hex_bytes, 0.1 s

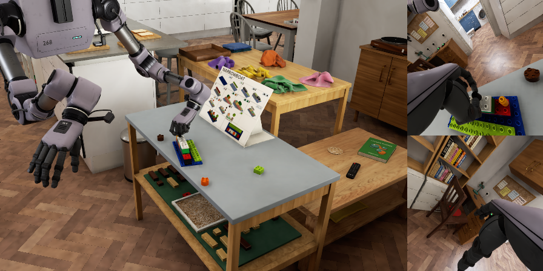R -348 528 792, -16 96 -25, -18 -27 -95, 96, tips 15 -12 123, 26 105 124, 5 106 125, -16 106 122, -40 102 103. L -100 794 1522, -5 100 -4, 72 6 69, 3, tips 15 -33 108, 22 -57 110, 5 -45 63, -12 -43 56, -28 -40 51. Base. Camera 869, 0 46 89, 100 -1 0

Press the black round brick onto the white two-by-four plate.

8008008008008008000008008008008008008008008008008008008008008008007FC802801800800800FFF800800800800800800800800800800800800800800800800800800
